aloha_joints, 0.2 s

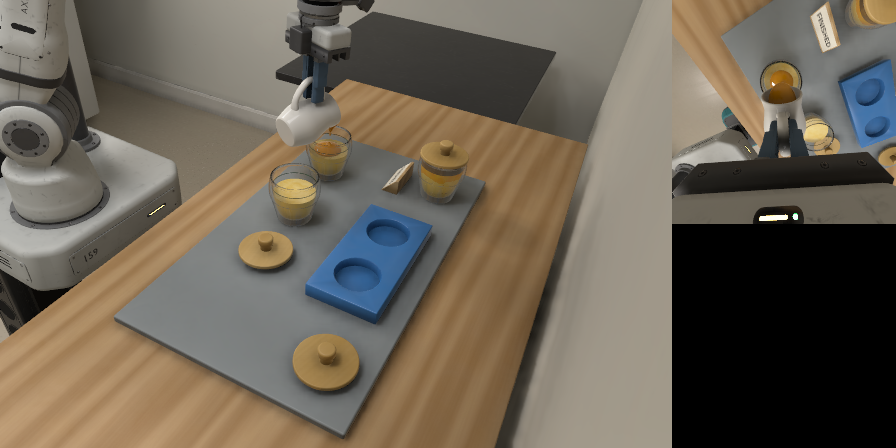R joints -39 10 104 -2 68 150, 414 282 992, -1 -5 -100, 94 -34 0, 12. Torso joints 379. Camera 856 -452 1394, -36 69 -62, 86 50 6
[-0.686, 0.181, 1.820, -0.028, 1.180, 2.615, 0.11, 0.379]

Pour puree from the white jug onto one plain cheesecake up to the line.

[-0.686, 0.180, 1.818, -0.028, 1.184, 2.616, 0.00, 0.379]
